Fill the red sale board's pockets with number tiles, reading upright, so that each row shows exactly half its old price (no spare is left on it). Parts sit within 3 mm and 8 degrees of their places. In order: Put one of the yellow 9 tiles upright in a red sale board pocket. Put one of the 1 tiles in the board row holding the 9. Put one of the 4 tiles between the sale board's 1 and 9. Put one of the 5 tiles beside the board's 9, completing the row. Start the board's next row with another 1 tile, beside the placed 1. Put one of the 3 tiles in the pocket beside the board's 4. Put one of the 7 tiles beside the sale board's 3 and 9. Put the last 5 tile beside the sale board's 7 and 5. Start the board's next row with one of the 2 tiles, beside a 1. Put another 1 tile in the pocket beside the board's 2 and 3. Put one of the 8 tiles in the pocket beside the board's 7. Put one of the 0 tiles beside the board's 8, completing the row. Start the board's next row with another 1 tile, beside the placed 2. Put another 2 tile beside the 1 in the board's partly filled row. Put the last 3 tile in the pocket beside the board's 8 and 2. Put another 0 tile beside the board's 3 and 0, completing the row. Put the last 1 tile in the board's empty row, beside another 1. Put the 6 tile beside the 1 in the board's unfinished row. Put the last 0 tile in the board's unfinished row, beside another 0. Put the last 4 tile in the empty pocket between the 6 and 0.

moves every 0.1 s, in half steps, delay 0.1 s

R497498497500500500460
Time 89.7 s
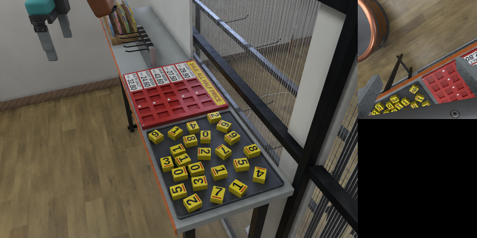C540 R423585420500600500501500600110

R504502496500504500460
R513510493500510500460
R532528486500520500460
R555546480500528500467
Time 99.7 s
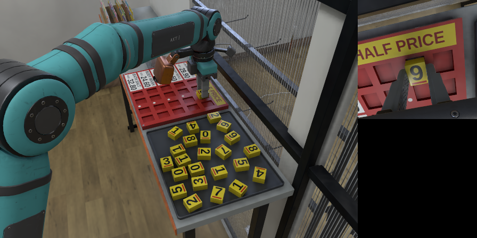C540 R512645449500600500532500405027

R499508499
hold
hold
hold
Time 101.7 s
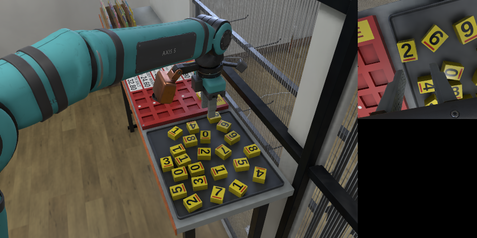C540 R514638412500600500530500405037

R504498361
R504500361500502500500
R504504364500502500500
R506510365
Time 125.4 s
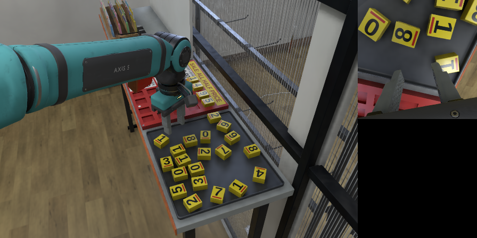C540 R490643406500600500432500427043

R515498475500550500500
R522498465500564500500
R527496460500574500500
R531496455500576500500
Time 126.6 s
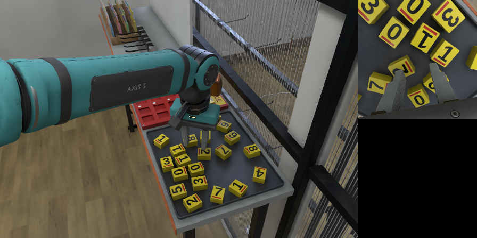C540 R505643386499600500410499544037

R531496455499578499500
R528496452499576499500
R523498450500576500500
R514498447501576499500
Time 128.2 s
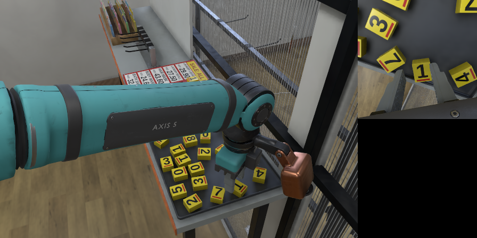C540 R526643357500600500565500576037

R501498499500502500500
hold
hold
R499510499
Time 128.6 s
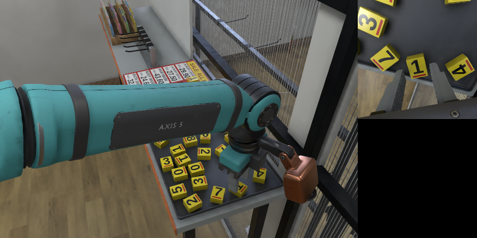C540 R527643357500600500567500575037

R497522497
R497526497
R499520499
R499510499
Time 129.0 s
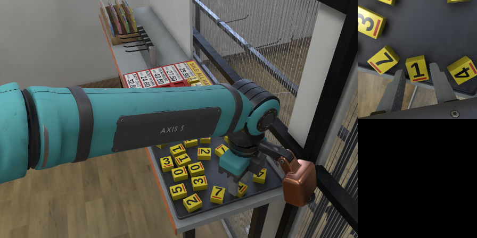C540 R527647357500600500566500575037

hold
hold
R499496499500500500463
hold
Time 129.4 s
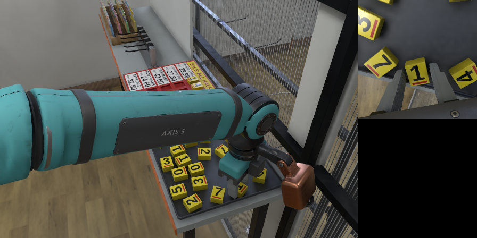C540 R527648357500600500566500575036

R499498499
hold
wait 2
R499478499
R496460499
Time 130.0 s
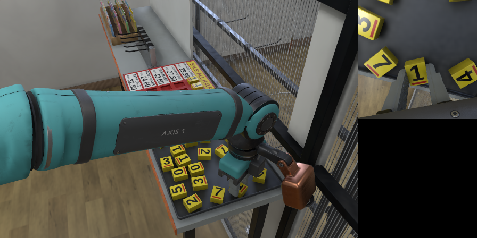C540 R527648357500600500566500575027

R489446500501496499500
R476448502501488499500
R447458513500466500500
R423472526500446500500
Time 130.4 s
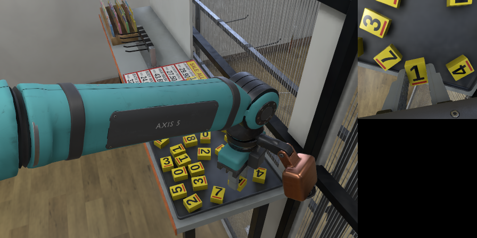C540 R525640357500600500563500578027

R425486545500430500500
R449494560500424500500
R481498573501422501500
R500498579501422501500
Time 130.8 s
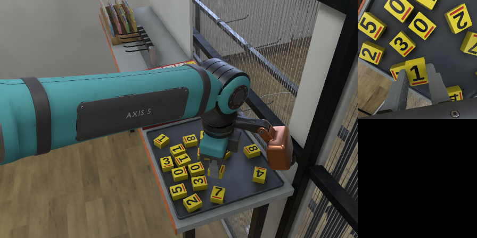C540 R514637366500600500525500597027

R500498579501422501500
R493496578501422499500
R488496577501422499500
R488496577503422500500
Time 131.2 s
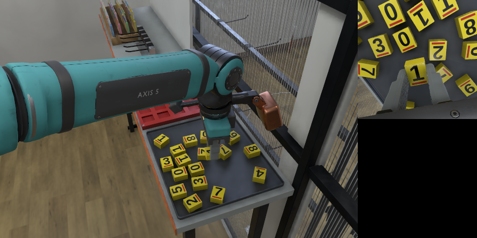C540 R513637380500600500477500597027

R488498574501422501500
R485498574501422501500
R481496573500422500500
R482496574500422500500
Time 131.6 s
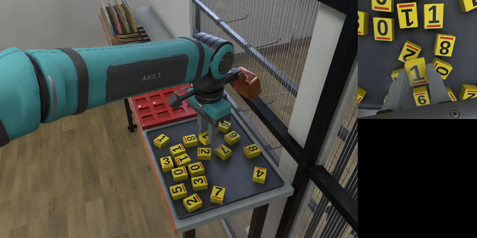C540 R511637394500600500434500575027

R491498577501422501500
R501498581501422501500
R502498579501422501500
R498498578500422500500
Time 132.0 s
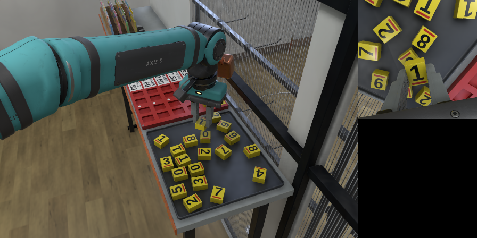C540 R509637408500600499406500535027

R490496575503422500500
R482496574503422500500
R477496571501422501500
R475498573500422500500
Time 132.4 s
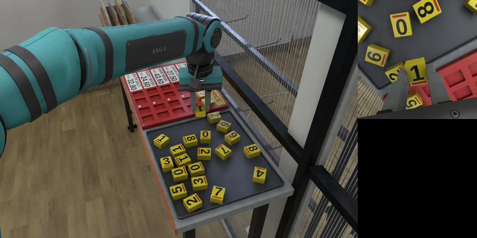C540 R508637422500600500401500487027

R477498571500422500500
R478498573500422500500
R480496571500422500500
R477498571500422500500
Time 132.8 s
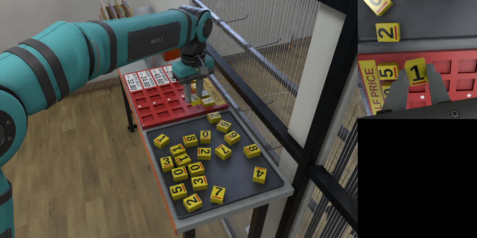C540 R503637435500600500419500442027

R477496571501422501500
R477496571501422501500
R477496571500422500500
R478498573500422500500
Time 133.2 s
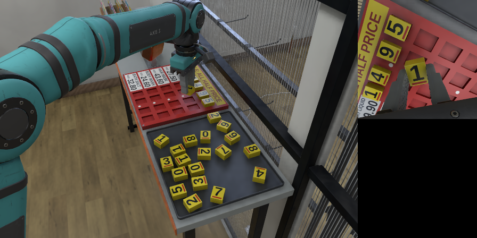C540 R500637448500600500456500410027

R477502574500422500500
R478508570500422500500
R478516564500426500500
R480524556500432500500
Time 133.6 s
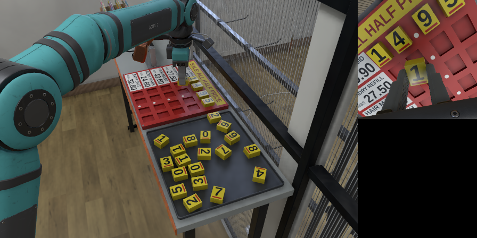C540 R496638461500600499503499400027

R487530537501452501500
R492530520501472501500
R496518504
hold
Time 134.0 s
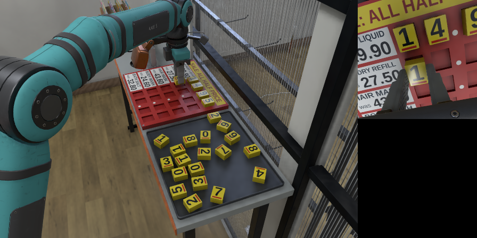C540 R494644467500600500531500405027

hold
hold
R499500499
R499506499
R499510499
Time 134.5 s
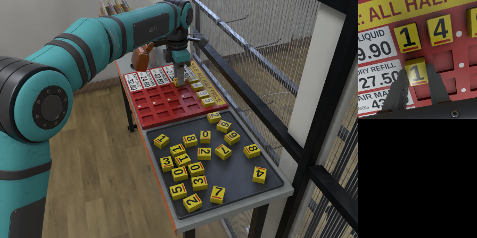C540 R493645467499600500531500405027

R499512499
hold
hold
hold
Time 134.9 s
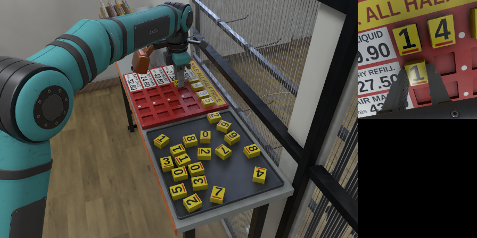C540 R493647467500600500531500405027

R497498497500498500510
R497498497500498500505
hold
R499496499
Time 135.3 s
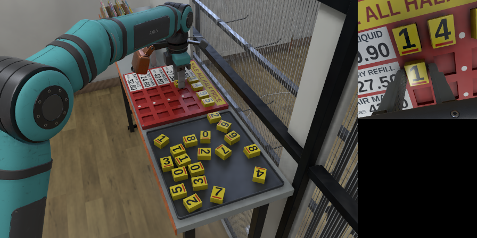C540 R493647467500600500532500405032

R499488499
R499474499
R498462490
R496456477
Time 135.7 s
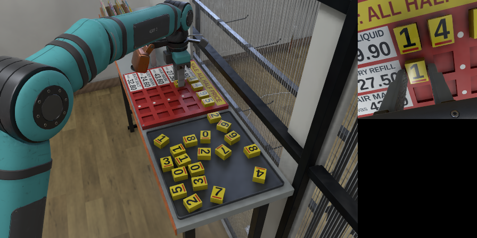C540 R493644467499600500532500405032

R491462448501502499511
R485470414
R482480385500504500500
R482488370
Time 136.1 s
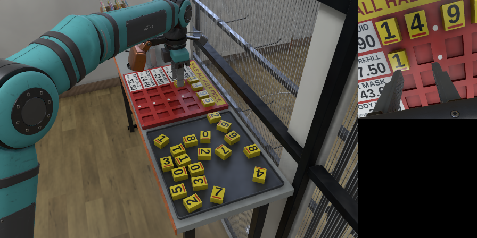C540 R492639454500600500531500405043

R482494365499504499500
R480498366
R479496365
R480498366499502501500
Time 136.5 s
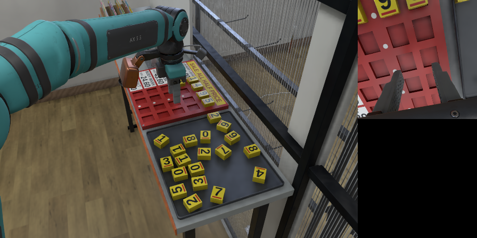C540 R489639431501600500529500404043

R482496365499504501500
R479496365
R480498363500504500500
R479500365
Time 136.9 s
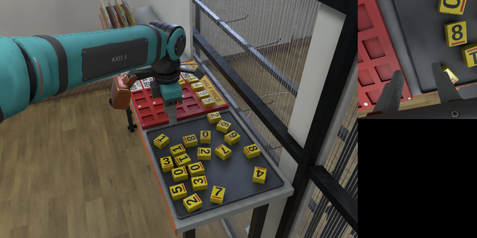C540 R486639407500600500527500404043

R480506366500504500500
R480510369
R482514385
R487516414497502500500
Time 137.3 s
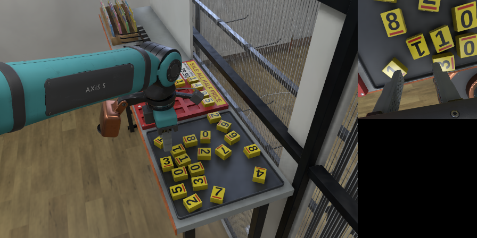C540 R484641384500600501526501403043

R491514448
R496508475
hold
hold
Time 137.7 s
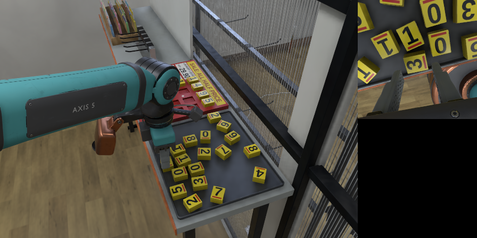C540 R483643377500600500525500403043

hold
R497510500
R497524500501502499500
R497528500
R499522499
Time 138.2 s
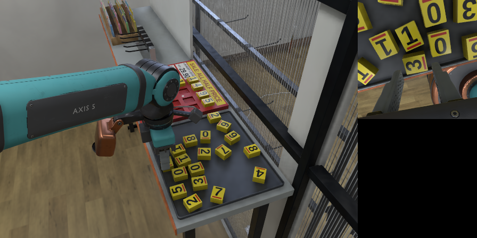C540 R483646377500600500524500403043

R499510499500500500500
hold
hold
R499498499500500500460
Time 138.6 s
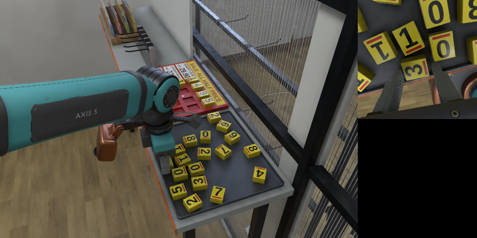C540 R483648377500600500524500403043

R499498499500500500460
R499498499500500500464
hold
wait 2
R499478499
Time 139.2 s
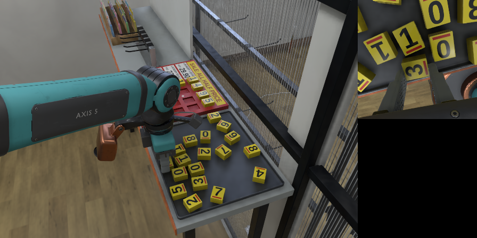C540 R483648377500600500524500403033

R497460500
R499444504500504500500
R502446518500510500500
R509458549500528500500
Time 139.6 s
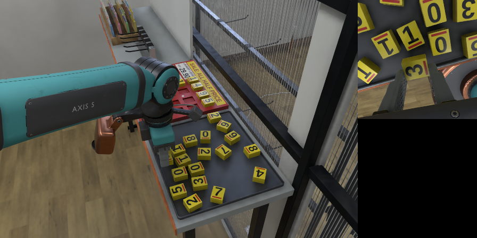C540 R483640378500600500522500402033

R514474584500546500500
R519488614500560500500
R522496628501566499500
R523498634501568499500
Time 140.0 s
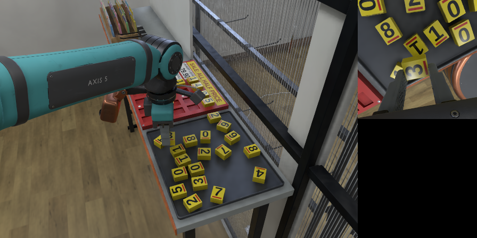C540 R486637396500600499489499401033

R521496632503568500500
R523496634503568500500
R523498634503566500500
R523498634501566499500
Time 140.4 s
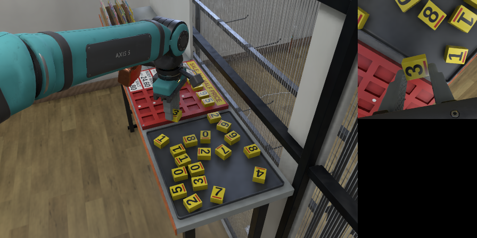C540 R490637420500600499449499414033

R523498634501568499500
R524500632501568499500
R522506631501568499500
R521518621501564499500
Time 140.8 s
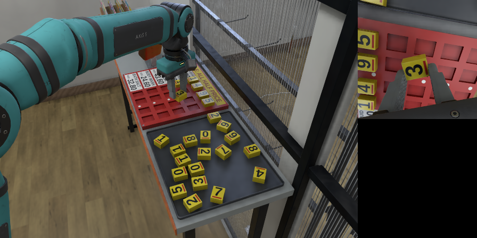C540 R494638444500600499418499442033

R517526604501560499500
R512530569503542500500
R505528535503524500500
R500518508
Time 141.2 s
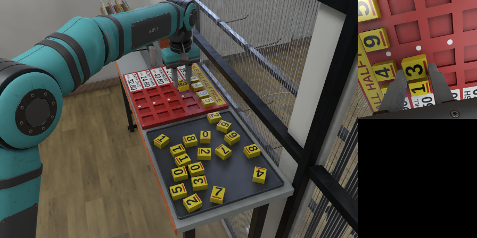C540 R496643459499600499405499468033

hold
hold
hold
R500500500
R500504500
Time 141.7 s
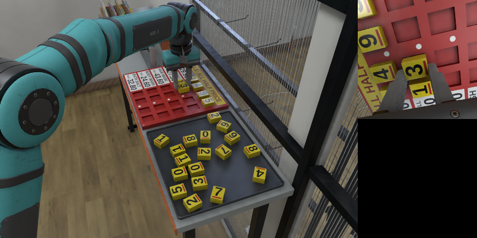C540 R496644459500600500405500469033

R500506500
R499508499
R499506499
R499506499
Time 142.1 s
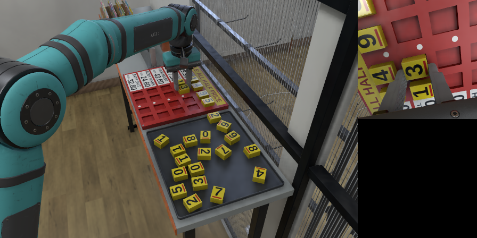C540 R496646460500600500405500469033

R499502499
hold
hold
R499498499500500500510
R499498499500500500505
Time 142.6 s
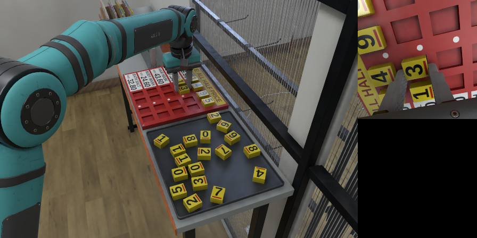C540 R496647460500600500405500469036

R499498499
hold
R497488497
R497474497
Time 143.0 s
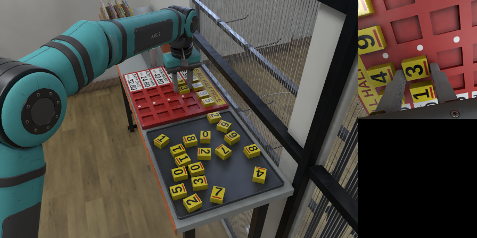C540 R496647460499600500405499469038

R500460492
R505456480500498500500
R514462453500494500500
R524472419500488500500
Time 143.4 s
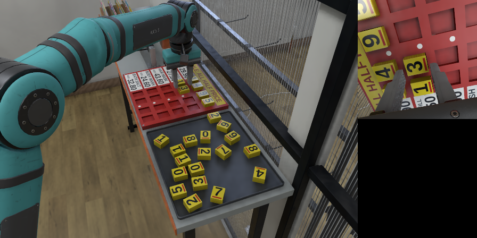C540 R497641458499600500405499468038

R533482391500484500500
R539488377500482500500
R539496374499482499500
R540498373499482499500
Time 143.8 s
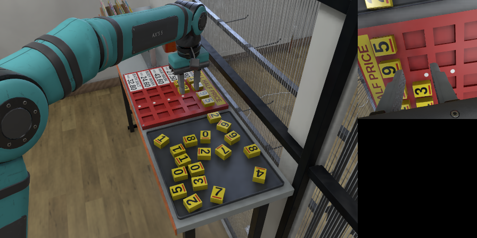C540 R503638439499600500409499459038

R540498373499482499500
R540496373500482500500
R540498373500482500500
R540500373500482500500
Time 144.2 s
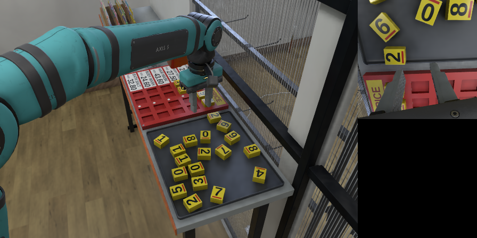C540 R511639417500600500414500449038

R540504373499482499500
R539510374499482499500
R533514391499484499500
R524516419500488500500
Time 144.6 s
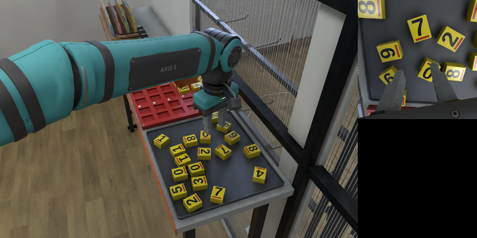C540 R519640395500600500420500439038

R515514451500492500500
hold
R500500492
R497496497499500499500
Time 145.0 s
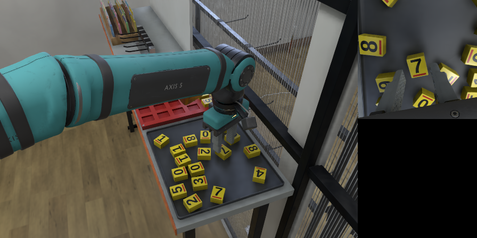C540 R522643387499600500423500436038

hold
hold
R497510500
R497524500
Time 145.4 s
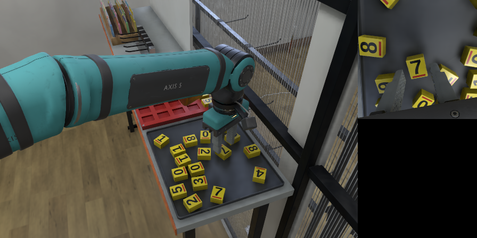C540 R522643386500600500423500436038

R497528500
R499522499
R497510497
hold
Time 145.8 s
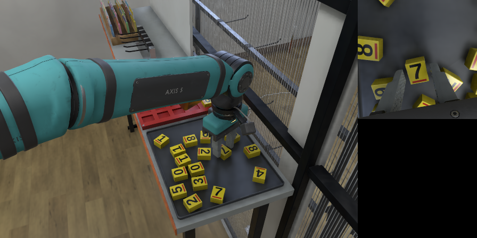C540 R522647387500600500423500436038

hold
R499498499500500500462
hold
hold
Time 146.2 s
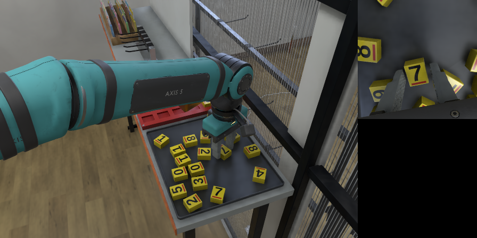C540 R522648387500600500423500436028

hold
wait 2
R499478499
R499458499
R496444504500496500500
